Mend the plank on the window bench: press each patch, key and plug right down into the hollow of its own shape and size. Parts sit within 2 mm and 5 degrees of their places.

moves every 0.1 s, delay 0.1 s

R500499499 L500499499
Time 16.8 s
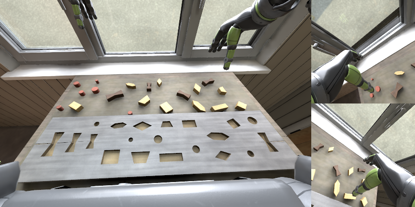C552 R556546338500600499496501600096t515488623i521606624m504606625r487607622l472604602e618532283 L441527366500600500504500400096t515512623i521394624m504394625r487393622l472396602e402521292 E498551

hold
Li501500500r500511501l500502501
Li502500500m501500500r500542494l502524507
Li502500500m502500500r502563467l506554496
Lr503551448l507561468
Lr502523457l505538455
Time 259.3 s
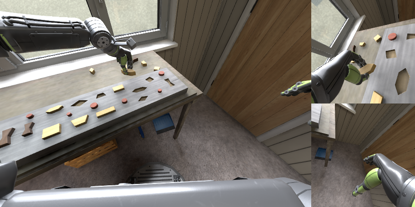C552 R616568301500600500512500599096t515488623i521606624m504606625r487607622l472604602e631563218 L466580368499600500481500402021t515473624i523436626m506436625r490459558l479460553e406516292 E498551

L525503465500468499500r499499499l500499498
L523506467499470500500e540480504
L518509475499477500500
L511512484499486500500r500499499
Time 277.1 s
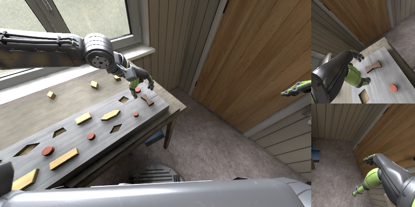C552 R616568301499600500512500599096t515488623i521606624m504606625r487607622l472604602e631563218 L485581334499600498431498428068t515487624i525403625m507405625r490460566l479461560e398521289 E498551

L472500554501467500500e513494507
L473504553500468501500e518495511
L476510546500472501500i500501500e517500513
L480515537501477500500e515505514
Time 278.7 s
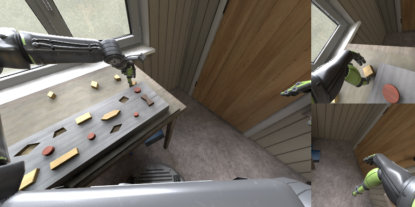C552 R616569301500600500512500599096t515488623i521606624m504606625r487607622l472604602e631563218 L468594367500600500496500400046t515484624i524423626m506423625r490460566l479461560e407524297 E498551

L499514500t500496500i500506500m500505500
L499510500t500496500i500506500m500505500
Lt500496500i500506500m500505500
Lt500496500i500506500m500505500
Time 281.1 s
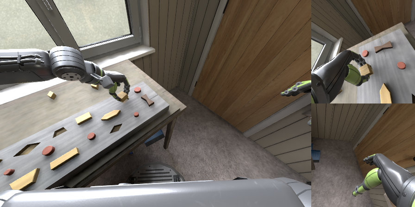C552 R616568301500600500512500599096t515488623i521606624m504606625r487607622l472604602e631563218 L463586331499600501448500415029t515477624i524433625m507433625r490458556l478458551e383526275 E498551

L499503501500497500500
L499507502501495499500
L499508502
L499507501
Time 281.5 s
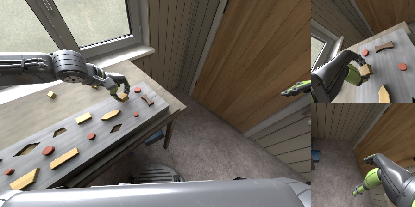C552 R616568301500600500512500599096t515488623i521606624m504606625r487607622l472604602e631563218 L463588332500600501452501412029t515477624i524433625m507433625r490458556l478458551e384526275 E498551

L499507501500499500500
L499508500
L499508500
L499510500t505464486r500499500
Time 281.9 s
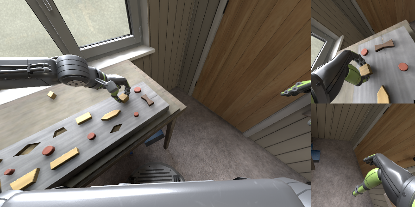C552 R616568301500600500512500599096t515488623i521606624m504606625r487607622l472604602e631563218 L463590332500600502453502412029t515477624i524433625m507433625r490458556l478458551e383527277 E498551

L499510500
hold
L499508500
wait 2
L499510500t506462486i497519494m498518493
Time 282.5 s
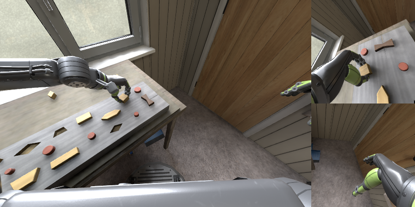C552 R616568301500600500512500599096t515488623i521606624m504606625r487607622l472604602e631563218 L464591333500600502453502412029t515477624i524434625m507433625r490457556l478458550e384528277 E498551

L499512500
L499513500t504462486
L498513500
L498513500
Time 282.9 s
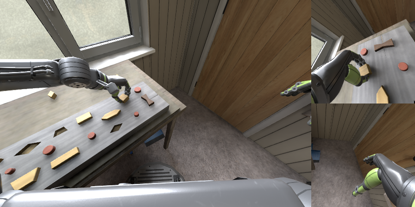C552 R616568301500600500512500599096t515488623i521606624m504606625r487607622l472604602e631563219 L464591333501600503452503412029t514477624i523434625m506433625r490457556l478458550e384528278 E498551

L498513500499500501500
hold
hold
L498510500t502480495i499510497m500509497
L498506500t501500500i500501500m500501500
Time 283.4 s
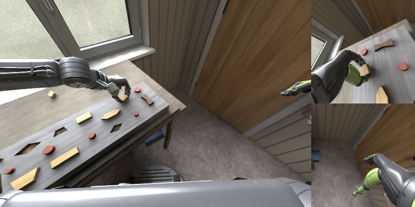C552 R616568301499600500512500599096t515488623i521606624m504606625r487607622l472604602e631563219 L464591333500600503452502412029t514477624i523434625m506433625r490457556l478458550e384528278 E498551

L498503500t500502500i500498500m500498500
L498499499t500504500i500496500m500496500e500496498
L498491499t500504500i500493500m500494500r500501502l500501501e500493496
L499484499t501502500i500493500m500494500r500500504l501502505e500492495
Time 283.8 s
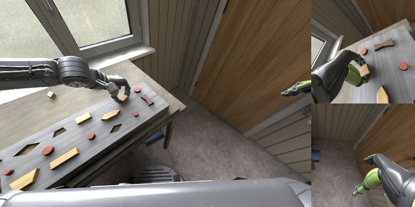C552 R616568301500600500512500599096t515488623i521606624m504606625r487607622l472604602e631563218 L463590332500600502452501412036t514481624i523430625m506429625r490457556l478458551e384527276 E498551

L497484496498500500500t501500500i501496500m500497500r500501504l500501504
L495488492496500500500r500503504l501502504
L492494488495501500500t501499500r500502504l500501504
L491500486494501501500r500501504l501501504
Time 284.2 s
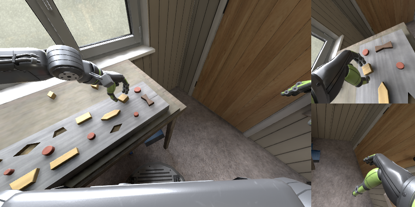C552 R616568301499600500512500599096t515488623i521606624m504606625r487607622l472604602e631563218 L462585330500600499452499412042t514482624i524425625m506425625r490459561l478460555e383525274 E498551

L493506491r500499503
L498511497498500500500r500500502
L500514500r500500502l500500501
L499518500
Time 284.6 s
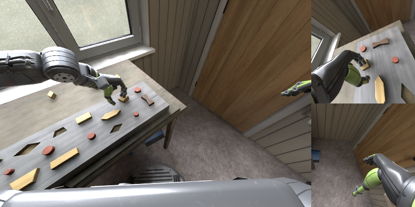C552 R616568301500600500512500599096t515488623i521606624m504606625r487607622l472604602e631563218 L460586326499600494452495413040t515481624i523427625m506426625r490459565l479461559e381526272 E498551

L498522499
L498525499m501497502
L497523499i501495502m501496502
Li501493503m501494503
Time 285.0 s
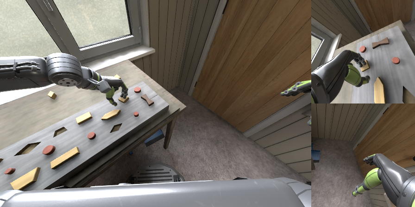C552 R616568301499600500512500599096t515488623i521606624m504606625r487607622l472604602e631563219 L461589328501600497452498413036t515481624i523430623m506430623r490459566l479461559e381528273 E498551

Li501491504m501493504
Li501490503m501492504
L497517497t500506501i501483503m501484504
L497504497t500506500i501480502m501482503e504493502
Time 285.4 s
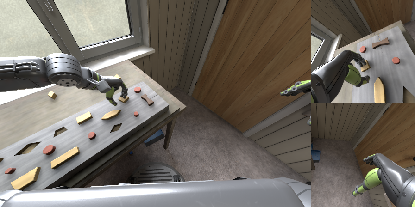C552 R616568301500600500512500599096t515488623i521606624m504606625r487607622l472604602e631563219 L461589328501600497452498413036t515481624i523430624m506429624r490459566l479461559e380528273 E498551

L496488500496500502500t500505500i501478502m501481503
L488479510500500501500i501482500m501485502
L478477517504499500500i500502499m500500499
L468484524504498500500i499509499m499507498
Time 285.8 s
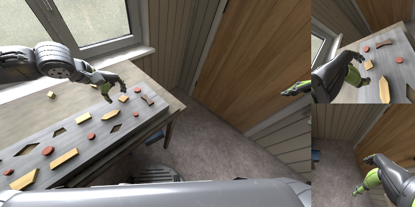C552 R616568301499600500512500599096t515488623i521606624m504606625r487607622l472604602e631563218 L457582329500600496452497412063t515487624i525408626m507410627r490459566l479461559e380526270 E498551

L461493531502498500500i499510499m499508498
L457499536501498500500m500505499
L456501537500497500500e497506498
L456501536500497500500m500501500e500503502
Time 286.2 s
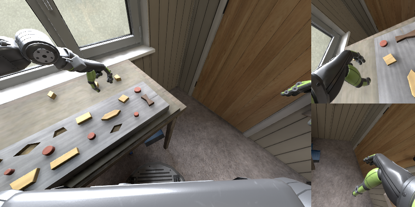C552 R616568301500600500512500599096t515488623i521606624m504606625r487607622l472604602e631563218 L440580343500600499455500411054t515487624i524419625m506418625r490459566l479461559e377531266 E498551

L457501536501497500500
L459503534
L462506531500498501500
L468511526500498501500
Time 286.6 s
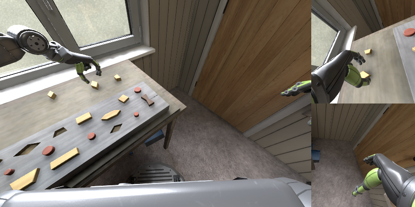C552 R616568301500600500512500599096t515488623i521606624m504606625r487607622l472604602e631563218 L422581358501600500458500409053t515487624i524419625m506419625r490459566l479461559e377533268 E498551

L476515520
L485516512501499500500
L494515505
L498511501
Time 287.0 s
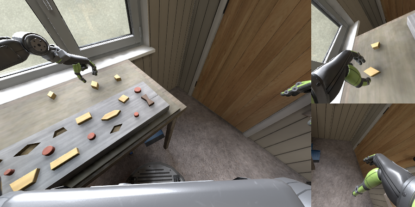C552 R616568301500600500512500599096t515488623i521606624m504606625r487607622l472604602e632563217 L413587365500600500460500408053t515487624i524419625m506419625r490459566l479461559e378536272 E498551

L499506500
L500503500
hold
hold
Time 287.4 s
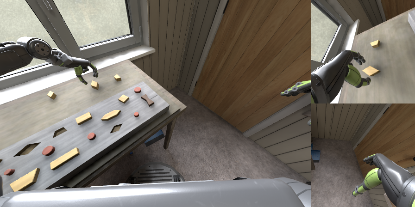C552 R616568301500600500512500599096t515488623i521606624m504606625r487607622l472604602e631563218 L412590365500600500460500408053t515487624i524419625m506419625r490459566l479461559e378538272 E498551

hold
L500505500t500495500i500505500m500505500e501498501
L500511500500501500500
L500515500i500505500m500505500
L499516500t500496500i500504500m500505500
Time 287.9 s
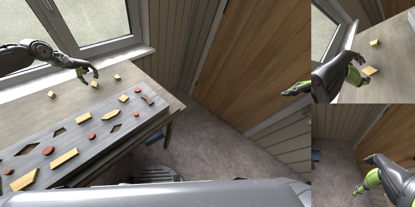C552 R616568301500600500512500599096t515488623i521606624m504606625r487607622l472604602e631563218 L413592365500600500460500409046t515484624i524423625m506423625r490459566l479461559e378537272 E498551

L499512500t500496500i500504500m500504500
L500509500t500496500i500504500m500504500
L500504500t500496500i500504500m500504500
Lt500496500i500504500m500504500
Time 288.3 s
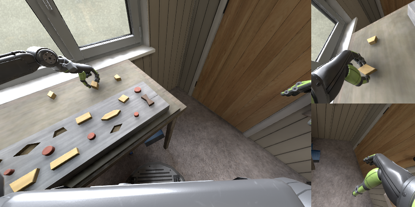C552 R616568301500600500512500599096t515488623i521606624m504606625r487607622l472604602e632563218 L412598365500600500459500409037t515480624i523427625m506428625r490459566l479461559e378540273 E498551

Lt500496500i500504500m500504500
Lt500501500i500501500m500500501
Lt501487497i499505499m500505498r500500499l500500499
L500494500t502474492i499511497m500511495r500500497l501500497
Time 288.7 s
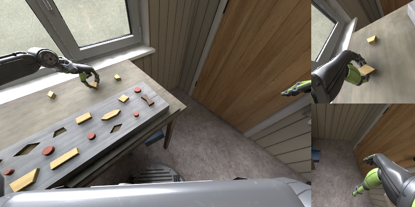C552 R616568301500600500512500599096t515488623i521606624m504606625r487607622l472604602e631563218 L412598365500600500459500409033t515478625i524430625m506430626r490459566l479461559e378540273 E498551

L500487500t503465487i498516495m499516493
L499475499500501500500i498517495r500500497l501499497
L498466495500503500500i498518495m499517494r500500497l501499497
L496465482500509500500e494492485
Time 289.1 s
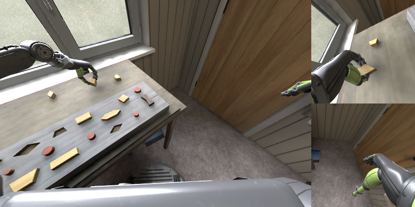C552 R616568301500600500512500599096t515488623i521606624m504606625r487607622l472604602e632563218 L412591365500600500458500409029t515475624i523431625m506431625r490459563l479461556e378538272 E498551

L493469467499516500500r500500497l500500498e489497476
L489479454499523500500e485506469
L487490445500528500500r500499497l500500498
L486498440500531499500
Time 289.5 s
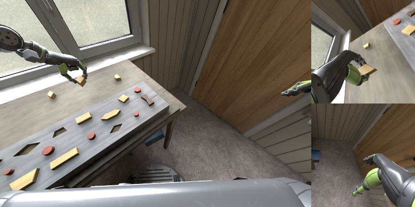C552 R616568301500600500512500599096t515488623i521606624m504606625r487607622l472604602e631563218 L409579349499600500435500424028t515475624i523431625m506432625r490460559l479460554e373537262 E498551

L486501439499532500500
L486501439499532500500r499499498l500499499
L487501439499532500500
L487502438499532500500
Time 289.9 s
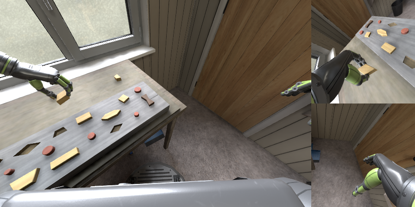C552 R616568301500600500512500599096t515488623i521606624m504606625r487607622l472604602e632563218 L403579322500600501408500462028t515475624i523431625m506432625r490458557l479460552e368546246 E498551

L486502438498531500500
L486502440498531500500r500499499l500499499
L487502442499531500500
Re500501500 L488504447499528500500e502518476
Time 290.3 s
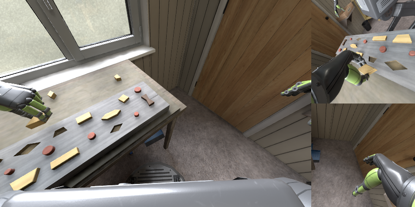C552 R616568301500600500512500599096t515488623i521606624m504606625r487607622l472604602e632563218 L397580296500600501400500508028t515475624i523431625m506432625r490458556l478459551e367553233 E498551

L489507454498524500500
L492510468499517500500
L495511481499510500500e502500485
L498510492499505500500
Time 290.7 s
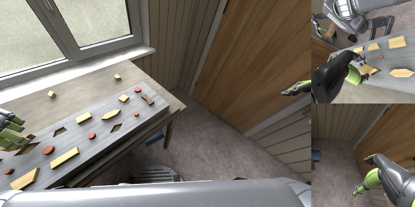C552 R616568301500600500512500599096t515488623i521606624m504606625r487607622l472604602e632563218 L393583278500600502407500538028t515475624i523431625m506432625r490457556l478458551e368560223 E498551

L500507498
L500503501
hold
L500500501
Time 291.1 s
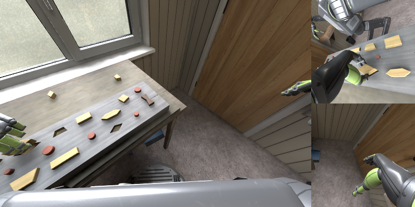C552 R616568301500600500512500599096t515488623i521606624m504606625r487607622l472604602e632563218 L393586277500600501408500540028t515475624i523431625m506432625r490457556l478458551e368559220 E498551

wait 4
L501499502
hold
L500500501
hold
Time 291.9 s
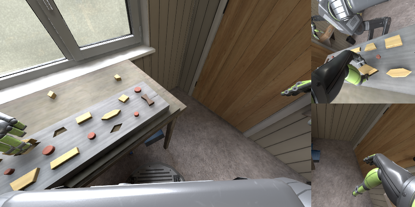C552 R616568301500600500512500599096t515488623i521606624m504606625r487607622l472604602e632563218 L393586277500600501408500540028t515475624i523431625m506432625r490457556l478458551e368559221 E498551

hold
R500499501
R500496501e500496499 L500500501e500498499
R500492501e500492499 Le501494498
R500489501e500489499 Le501490497
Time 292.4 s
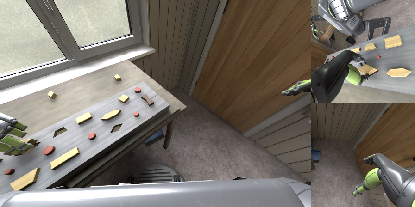C552 R616567301500600500512500599096t515488623i521606624m504606625r487607622l472604602e632563218 L393586277500600501408500540028t515475624i523431625m506432625r490457556l478458551e368559220 E498551

R500487501e500486499 Le501487496
R500485501e500485500 Le501487496
R500482501e500484501 L500500501e501485496
R500481501e500482500 Le501483496
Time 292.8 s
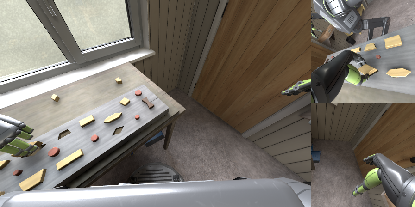C552 R616567301500600500512500599096t515488623i521606624m504606625r487607622l472604602e632563218 L393593277500600501408500540028t515475624i523431625m506432625r490457556l478458551e369560219 E498551

R500481501e500481500 Le501483496
R500481501e500482500 Le501483497
R500482501e500481499 Le501481497
R500484501e499482498 L500499501e500482498
